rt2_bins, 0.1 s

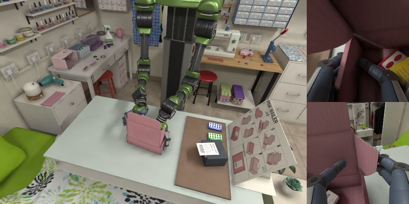R 723 20 443, 99 -3 -17, -3 -100 -1, 50, tips 0 -34 145, 12 33 146, -12 34 147. L 707 216 335, 62 43 -66, 13 -89 -45, 3, tips 0 8 143, 12 -15 147, -12 -10 146. Base. Camera 1283 421 1156, -70 -33 -63, -43 90 2

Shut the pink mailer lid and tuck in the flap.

0 123 134 128 135 128 142 156 128 128 128 128 128 128 128 128 128 128 128 128 128 128 128 255 128 129 129 128 129 127 128 128 128 128 128 128
